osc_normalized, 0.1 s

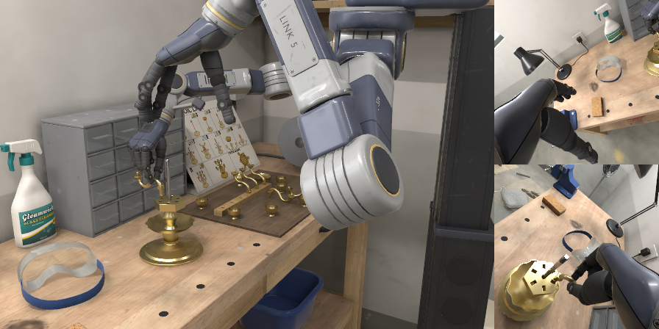R 574 21 187, -5 1 -100, 25 97 0, 0, tips 17 39 124, 16 57 125, 6 45 62, -10 43 56, -22 42 50. L 322 374 413, 0 0 -100, -100 0 0, 96, tips 15 12 123, 21 -106 124, 4 -106 125, -13 -107 122, -28 -104 102. Base. Camera 47 1016 536, 27 -92 -28, -96 -28 0

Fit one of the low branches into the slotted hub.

[-0.005, -0.003, -0.020, 0.024, -0.032, 0.069, 1.00, 0.000, 0.000, 0.000, 0.000, 0.000, 0.000, 0.000, 0.000, 0.000, 0.000, 0.000, 0.000, 0.000, 0.000, 0.000, 0.000, 0.000, 0.000, 0.000, 0.000, 0.000, -1.00, 0.000, 0.000, 0.000, 0.000, 0.000, 0.000, 0.000, 0.000, 0.000, 0.000, 0.000, 0.000, 0.000, 0.000, 0.000, 0.000, 0.000, 0.000]
